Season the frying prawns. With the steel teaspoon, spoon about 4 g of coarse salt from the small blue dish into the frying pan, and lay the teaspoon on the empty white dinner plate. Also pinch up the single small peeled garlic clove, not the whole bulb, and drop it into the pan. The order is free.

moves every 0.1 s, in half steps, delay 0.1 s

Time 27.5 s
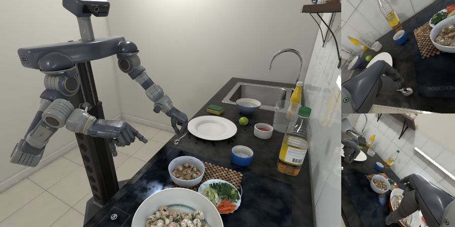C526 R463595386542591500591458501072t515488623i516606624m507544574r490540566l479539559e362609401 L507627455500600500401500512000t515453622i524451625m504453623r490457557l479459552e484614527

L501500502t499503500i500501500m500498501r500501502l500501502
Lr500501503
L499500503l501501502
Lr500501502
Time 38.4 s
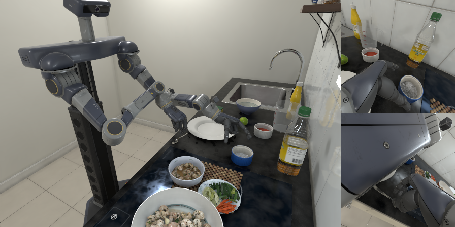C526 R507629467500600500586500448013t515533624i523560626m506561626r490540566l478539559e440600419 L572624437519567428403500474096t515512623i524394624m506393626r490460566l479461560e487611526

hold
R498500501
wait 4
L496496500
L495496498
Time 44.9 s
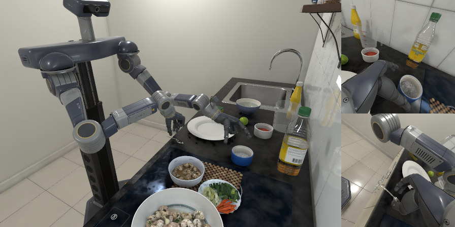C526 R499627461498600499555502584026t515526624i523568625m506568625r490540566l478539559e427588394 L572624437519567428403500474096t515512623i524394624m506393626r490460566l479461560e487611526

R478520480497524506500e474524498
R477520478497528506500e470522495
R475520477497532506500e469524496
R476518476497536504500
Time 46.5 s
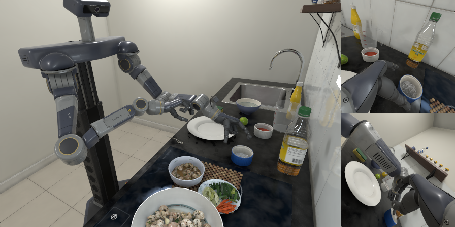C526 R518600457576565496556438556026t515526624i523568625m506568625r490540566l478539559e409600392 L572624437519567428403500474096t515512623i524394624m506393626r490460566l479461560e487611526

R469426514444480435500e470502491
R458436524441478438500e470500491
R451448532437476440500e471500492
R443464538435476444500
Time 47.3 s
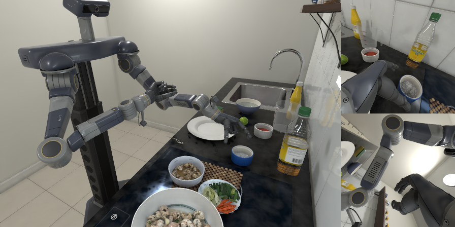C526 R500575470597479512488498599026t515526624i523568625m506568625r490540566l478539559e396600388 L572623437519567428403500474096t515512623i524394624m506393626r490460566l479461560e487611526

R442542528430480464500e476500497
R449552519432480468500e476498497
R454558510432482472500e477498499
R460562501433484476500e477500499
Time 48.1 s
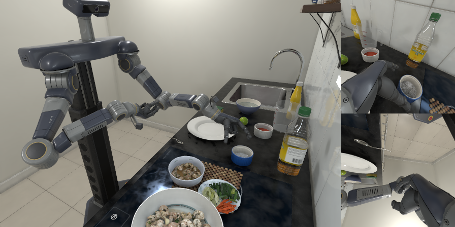C526 R479598476575480563485588546026t515526624i523568625m506568625r490540566l478539559e385601388 L572624437519567428403500474096t515512623i524394624m506393626r490460566l479461560e487611526

R483550466450494490500e486500498
R484544465456496493500e487500500
R486536469461500495500e489500501
R489530470467502497500e491502505
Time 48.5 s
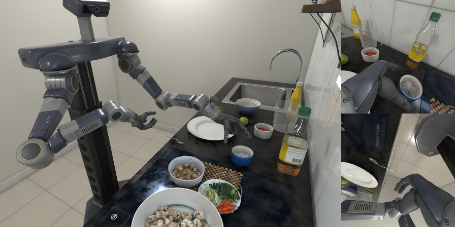C526 R475611468571500571491599509026t515526624i523568625m506568625r490540566l478539559e380601388 L571624437519567428403500474096t515512623i524394624m506393626r490460566l479461560e487611526

R491524473472502499500e493502504
R492520475477502499500e495502503
R492516480479502499500e496502502
R494510483484502499500e498502501
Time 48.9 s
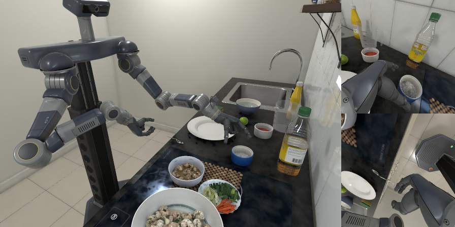C526 R473617462572514568493599487026t515526624i523568625m506568625r490540566l478539559e378601388 L572624437519567428403500474096t515512623i524394624m506393626r490460566l479461560e487611526

R496506488488502499500e498500501
R496504493
hold
R498500501498500501500
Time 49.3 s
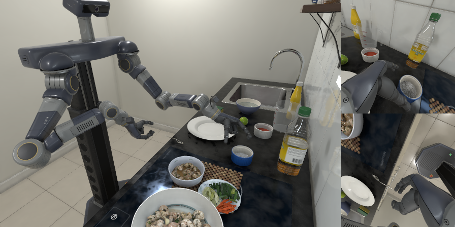C526 R473619458573519566494597478026t515526624i523568625m506568625r490540566l478539559e377601389 L572623437519567428403500474096t515512623i524394624m506393626r490460566l479461560e487611526

hold
hold
hold
R504518507t500498500i500502500m500502500
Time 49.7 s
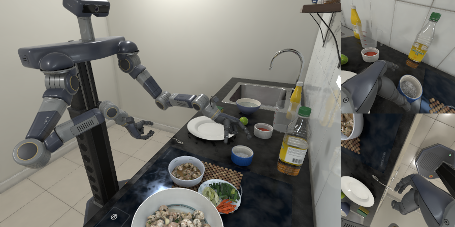C526 R473619458573520566493597478026t515526624i523568625m506568625r490540566l478539559e377601388 L572624437519567428403500474096t515512623i524394624m506393626r490460566l479461560e487611526

R508538512
R515554515i500501500
R518564518
R521564523
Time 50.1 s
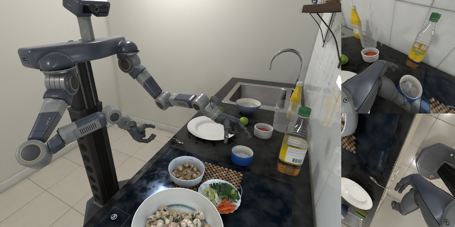C526 R475626460573520566493597478029t515525624i523569625m506569625r490540566l478539559e378603390 L571624437519567428403500474096t515512623i524394624m506393626r490460566l479461560e487611526

R525556526e520534530
R528542528e527534531
R529528530e533528525
R525518527
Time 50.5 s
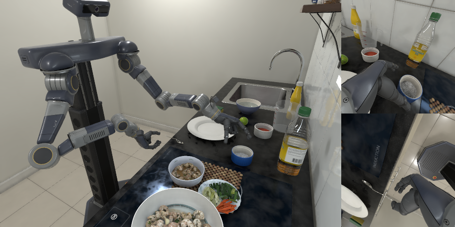C526 R481639465573520566493597478030t515525624i523569625m506570625r490540566l478539559e382610396 L572624437519567428403500474096t515512623i524394624m506393626r490460566l479461560e487611526

R520512521
hold
R502500504
hold
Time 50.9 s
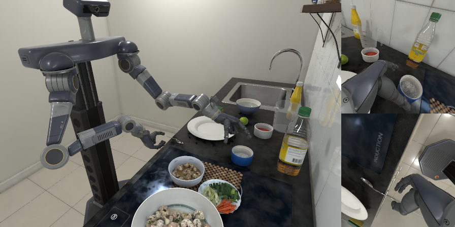C526 R485642470573520566493597478030t515525624i523569625m506570625r490540566l478539559e387614400 L572624437519567428403500474096t515512623i524394624m506393626r490460566l479461560e487611526

hold
hold
R504498507494502505500t500502500i500499500 L503512487
R509496513486504512500t501509498i500496499m500496499r500501499l501500499 L506526472
R514498518481504515500t500503500i500499500m500499500r500501500l501500500 L507532465
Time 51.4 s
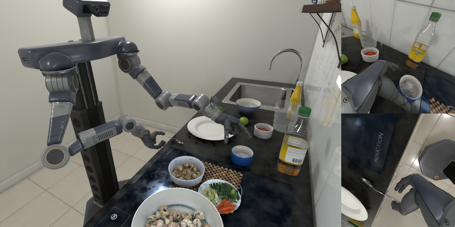C526 R486642470573523565491597476029t515525624i523569625m506570625r490540566l478539559e389614401 L572625436519567428403500474096t515512623i524394624m506393626r490460566l479461560e487611525

R516498519482504514500t501509498i500495499m500496499r500500499l500500499 L507532465
R514500518489504510500t500499500i500500501m500500501r500500501l500500501 L507528469
R512502514494504505500t499496501i500501500 L505520475
R510504511 L502518481
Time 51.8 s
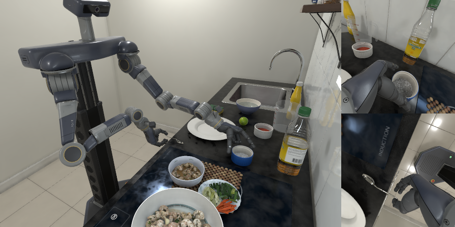C526 R489642474571537559481592465018t516532623i523565625m506566624r490540565l479539559e402615404 L574632428519567428403500474096t515512623i524394624m506393626r490460566l479461560e488608519

R509504509i500501500 L501514484
L500508491
R501502502
R498500501
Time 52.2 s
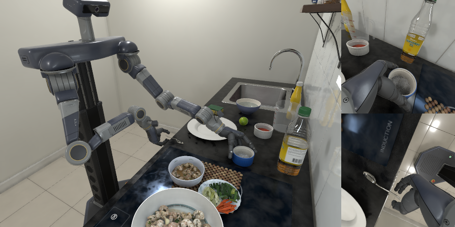C526 R491643475572538558480591465026t515527624i523567625m506567625r490540566l479539560e406615406 L575635424519567428403500474096t515512623i524394624m506393626r490460566l479461560e489606515

Rt500504500i500496500m500496500 L498498501
Rt500505500i500495500m500495500
Rt500505500i500495500m500495500
Rt500504500i500495500m500495500
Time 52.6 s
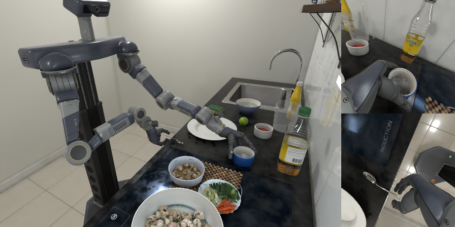C526 R491643475572538558480591465020t515529624i524564625m506564625r490540566l479539560e406615406 L575635424519567428403500474096t515512623i524394624m506393626r490460566l479461560e489606515

Rt500504500i500495500m500495500
Rt500504500i500495500m500495500
Rt500504500i500495500m500495500
Rt500504500i500495500m500495500
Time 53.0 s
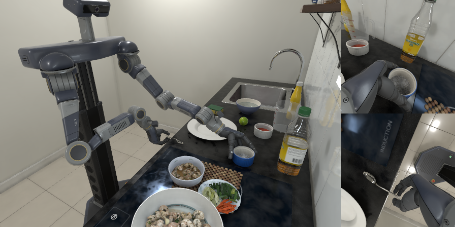C526 R491643475572538558480591465009t515534624i524558626m506558626r490540566l479539560e406615406 L575635424519567428403500474096t515512623i524394624m506393626r490460566l479461560e489606515

Rt500504500i500494500m500494500
Rt500504500i500495500m500495500
Rt500505500
Rt501507497i499496498m500497498
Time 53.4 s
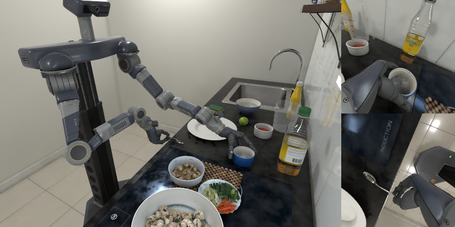C526 R491643475572538558480591465000t515538625i524553626m506553626r490540566l479539560e406615406 L575635424519567428403500474096t515512623i524394624m506393626r490460566l479461560e489606515

Rt502519492i497491496m499492495r500500497l500500498
Rt504529485i496486493m498486491
Rt504530484i496485492m498486491l501500497
Rt504530485i496484492m498485491r500500497l501501497
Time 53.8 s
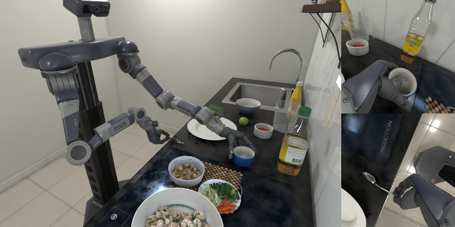C526 R491643475572538558480591465000t515540624i523552625m507552625r490540564l479539558e406615406 L575635424519567428403500474096t515512623i524394624m506393626r490460566l479461560e489606515

Ri497484493
Rr500500497l500500498 Lt500492502i500507502m501505500
Ri494486493r500500497l500500498 Li500508501
Lt500496502
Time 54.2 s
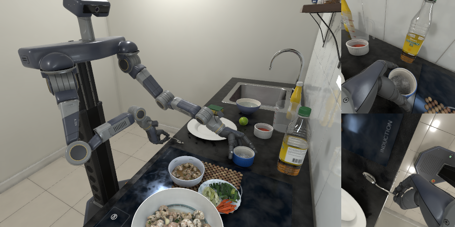C526 R491643475572538558480591465000t515541624i522551625m506551625r490540561l479540555e406615406 L575635424519567428403500474096t515511623i524395625m506394626r490460566l479461560e489606515

Ri500484492r500501497l500501498 Lt500499501i500499500m500504500
Ri502483492l500501498 Li500498501m500504500
Lt500501500m500504500
Rt504529486i500484493r499501499l500501498 Lm500505500
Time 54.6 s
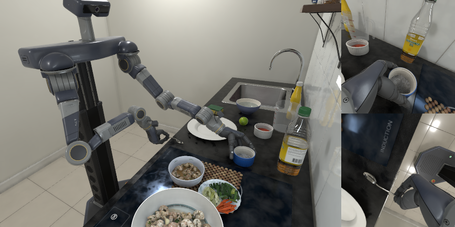C526 R491643475572538558480591465000t514541623i519552625m505551625r491541558l479541553e406615406 L575635424519567428403500474094t515508624i524396625m507400625r490460566l479461560e489606515

Rt502529485i495486494r499501499 Li500499500m500505500
Lm500505500
Ri497484493r500501499 Lm500505500
Lt500496501i500501500m500501500
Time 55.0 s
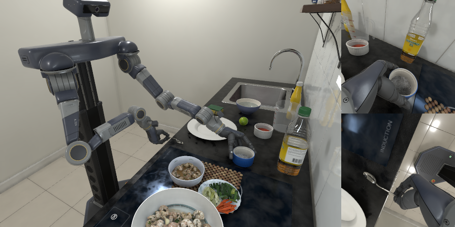C526 R491643475572538558480591465000t514541623i519552625m505551625r490542556l478541551e406615406 L575635424519567428403500474093t515509624i524397625m507405625r490460566l479461560e489606515

Lt500487503i499506502m500505500r500500498l500500498
Ri495487493 Lt501478504i499510503m500509500r500500497l501500497
Lt501478503i499510502m500511499
Lt501481502m499513499r500500497l501499497
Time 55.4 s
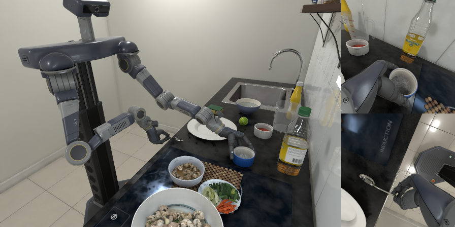C526 R491643475572538558480591465000t515540624i527549625m505552625r490543556l478542551e406615406 L575635424519567428403500474087t515504625i524399626m507406626r490460564l479461558e489606515

Li500509502r500500497
Li500506502m499514499l500500498
Lr500500497l500500498
hold
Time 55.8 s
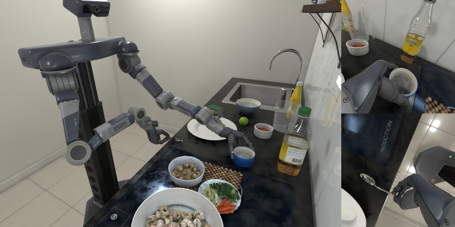C526 R491643475572538558480591465000t515541624i527550625m505552625r490543556l478542551e406615406 L575635424520567428403500474083t515502626i523401626m506407626r490460561l479460555e489606515

Lt500482502i500508502m500511499r500499497l500499498
hold
hold
R498488501t504529486i493487494 L498486501m500510499r499499499l500499498
R498476501 L497470504
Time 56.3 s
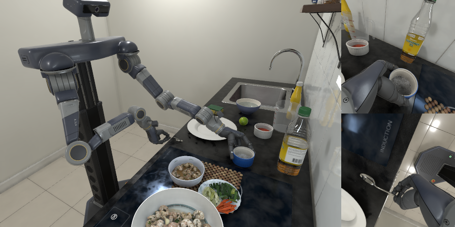C526 R491643475572538558480591465000t515541624i527550625m505552625r490543556l478542551e406615406 L575635424520567428403500474084t514503625i524401627m506408626r490459557l479459553e489606515

R496464502 L496452505e511490508
R496454502i492486493 L490440507t502482502r500499499e512492510
R496442500 L486430512e510496511
R494436501502498499500 L481428515499504498500e507500514
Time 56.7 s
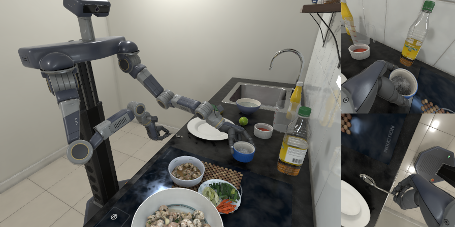C526 R491636475572538558480591465000t515540624i527550625m505552625r490543556l478542551e409613405 L574627425520567428403500474084t514503625i524401627m506408626r490458557l478458551e490605517

R496434497504494498500 L473430521498512492500e501508529
R498436496504492498500 L465438527496520488500
R500438496508490498500t504530485i492485492m499484490 L458450533496526484500
R501442493512486496500 L456462536494530480500
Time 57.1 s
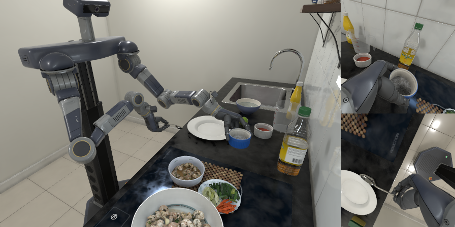C526 R491622475570537562482592466000t515540624i527550625m505552625r490543556l478542551e414608402 L568612429517565426402505482084t514503625i524401627m506408626r490458556l478458551e490608523

R502442490512484496500 L455468535494532480500
R503442489512482496500e502486486 L455468535496532479500
R504444491514482497500 L457468534496530479500
R504444491514482497500 L458470533495530478500
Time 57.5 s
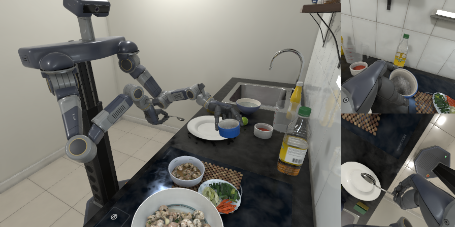C526 R491609473563530572487595472000t515540624i525550625m507551625r490543556l478542551e415604398 L559605437508561421402519504084t514503625i524402627m506408626r490458556l478458551e485614535

R504442491513482495500 L459472530497530477500e492504554
R504446491513484495500 L462474526497528477500e497498551
R502458495510486497500 L466478522498526474500
R500470496506490499500 L468480521499526471500i499506501r500499500
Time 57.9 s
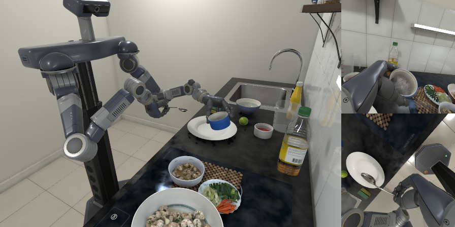C526 R492597471553520582493598481000t515540624i525550625m507551625r490543556l478542551e416601396 L550599443501558419410536524084t514504625i524402627m506408626r490458556l478458551e483615547

R499484498 L471482517499526471500
R498494501502498499500 L474484516499524471500
L475486513498522470500
Rt505530485m498485491 L476486510500520469500
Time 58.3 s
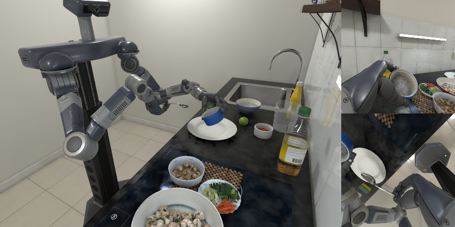C526 R492593471549517585494598483000t515540624i525550625m507551625r490543556l478542551e417599395 L544596447498558418425554539084t514505625i523402627m506409626r490457556l478458551e482615555

R497500499 L478488509500520469500
L480490508500520469500
L479492507500520469500
L479490507500520469500
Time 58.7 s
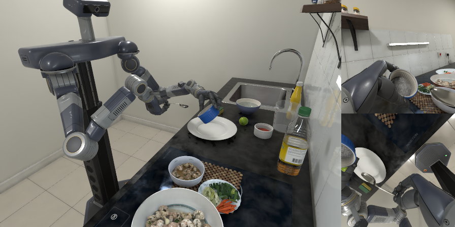C526 R492593471549517586494598484000t515540624i525550625m507552625r490543556l478542551e417599395 L540594449500558418447569549084t514505625i523402627m506409626r490457556l478458551e481615557

L483492506498516474500
L487492505499510480500
L492496502499506489500t502480503i499505501m500507500
hold
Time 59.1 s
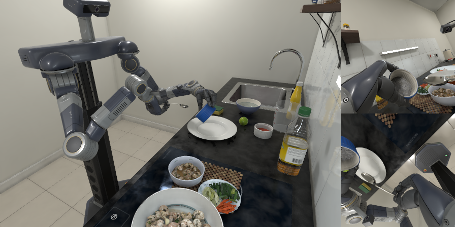C526 R492593471549517586494598484000t515540624i525550625m507552625r490543556l478542551e417599395 L537592450501557418467578553084t514505625i523402627m506410626r490457556l478458551e479616556

hold
hold
hold
hold
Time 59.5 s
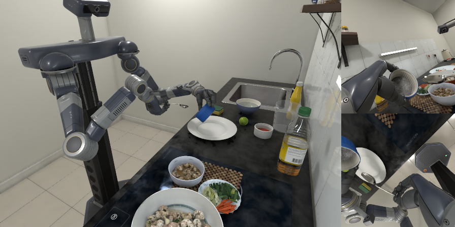C526 R492593471549517586494598484000t515540624i525550625m507552625r490543556l478542551e417599395 L537592450501557418469578554085t515506625i523402627m506410626r490457556l478458551e479616556

hold
R500498500504500503500 L496498500499502489500
R504496498506498503500 L494498501498502479500t500479503i500504501m501507499
R504496498507498505500 L494498501496502475500
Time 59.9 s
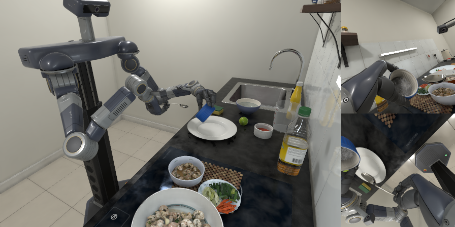C526 R492593471549517586493599485000t515540624i525550625m507552625r490543556l478542551e417599395 L536592450502556417471579554085t515506625i523402627m506409626r490457556l478458551e479616555

R504498498507498505500 L494498501495504473500e493506495
R504498498507498505500 L494498501495504473500
R505498497507498505500 L494498501495502473500t499482502i500506501m500510499
R504496498507496505500t506530485i494483492 L493500499495502473500
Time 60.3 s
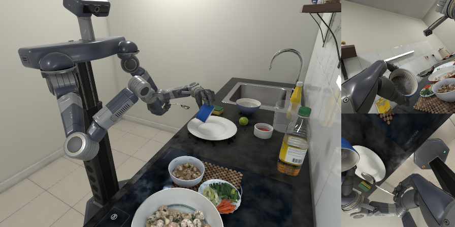C526 R494592470547514587489599490000t515540624i525550625m507552625r490543556l478542551e418599395 L536592450511553416489585551084t515504625i523401626m506408626r490457556l478458551e477618554

R503496496507496505500 L494500501495504473500
R501498497 L496498502495504473500
L494498501496504475500t501479503i500504501m500507500
L494498501497502477500
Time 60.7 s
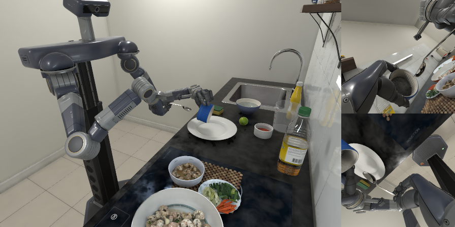C526 R495592470544511589486599494000t516541624i524551625m506551625r490543556l478542551e418599396 L536592450519546413507587548084t514505625i523402627m506410626r490457556l478458551e475620551

L494498501497502481500
L483498506497502490500
L479498511
L505498497t500482502m500509499
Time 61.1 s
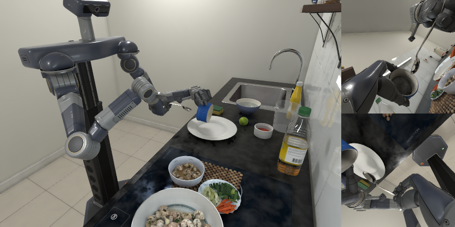C526 R495592470544511589486599494000t516541624i524551626m506551625r490543556l478542551e418599396 L534592450523542412520587546084t515504625i523401627m507408626r490457556l478458551e473621550

L533500481e539478493
L519500488
L489498506
L480496510
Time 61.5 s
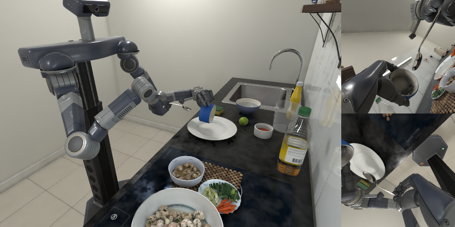C526 R495592470544511589486599494000t516541624i524551626m506551625r490543556l478542551e418599396 L538593448523542412520587546084t515504625i523401627m507409626r490457556l478458551e477619549

L488494506
hold
hold
hold
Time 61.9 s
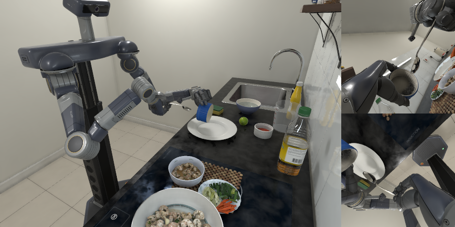C526 R495592470544511589486599494000t516541624i524551626m506551625r490543556l478542551e418599396 L535592450523541412520587546084t515504625i523401627m507409626r490457556l478458551e475620550

hold
hold
R513494491501500502500 L496496502505500504500
R529492483502500504500 L498496501507500510500
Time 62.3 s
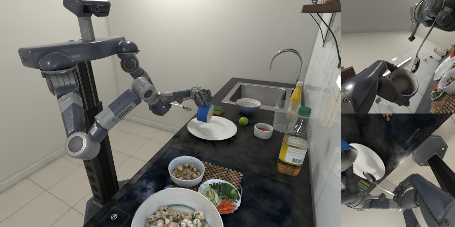C526 R495592470544511589486599494000t516541624i524551626m506551625r490543556l478542551e418599396 L535592449523542412520587546084t515504625i523401627m507409626r490457556l478458551e475620550

R535490480504500507500 L500496500506500512500
R533490481505500509500 L500498500506500512500
R527488484506500512500 L500496500506500512500
R520488487507500514500 L498494501506500511500
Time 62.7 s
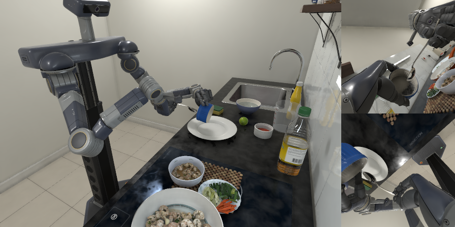C526 R502590465544511589481598497000t516541624i524551626m506551625r490543556l478542551e423595395 L536593449519548414512585551084t515504625i523401627m507409626r490457556l478458551e477619552

R515486490510502515500 L497496499505500509500
R510484493511502517500 L497498499506500508500
R508480494514500522500 L497496499505500509500
R507476496516500527500 L498496501504500507500
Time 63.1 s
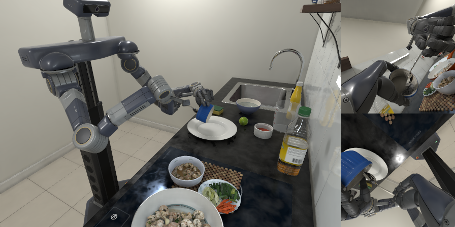C526 R506587463543510590469595504000t516541624i524551626m506551625r490543556l478542551e428591396 L536592449515553417506584555084t515504625i523401627m507409626r490457556l478458551e479617553

R509474495519500533500 L498496501503500505500
R512472494522500538500 L498496501503500505500
R512478492521500536500 L496498502502500504500
R510486493518500531500 L496498502502500504500
